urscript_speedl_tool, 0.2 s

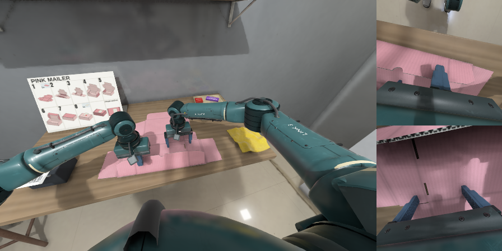R -48 501 435, 0 100 1, -97 0 -24, 105. L -198 454 288, 0 100 0, -98 0 -20, 0. Base. Head -14 41. Camera 515, 0 66 75, 100 0 0

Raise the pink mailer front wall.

speedl(in_tool([0.000, 0.000, 0.000, 0.00, 0.00, 0.00]), a=5) # right
rq_move(12) # right
speedl(in_tool([0.116, 0.117, -0.028, 0.00, 0.00, 0.00]), a=5) # left
rq_move(255) # left
set_base([0.000, 0.000, 0.00])
set_head([0.00, 0.00])
